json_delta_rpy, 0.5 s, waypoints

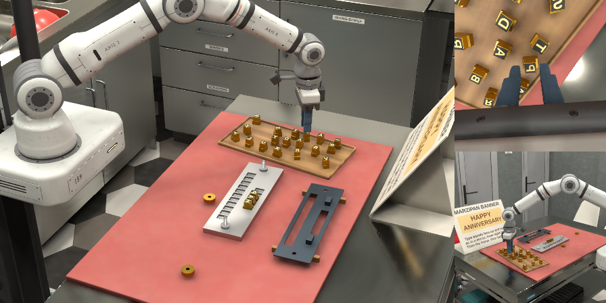R 588 439 938, 1 -1 -100, -50 87 -1, 23. Base. Camera 1153 -1273 1982, -36 77 -53, 91 41 -2

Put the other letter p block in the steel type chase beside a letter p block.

{"arm": {"position": {"x": 0.3, "y": 0.4, "z": -11.6}, "rotation": {"roll": 0.2, "pitch": -0.1, "yaw": 0.3}}}
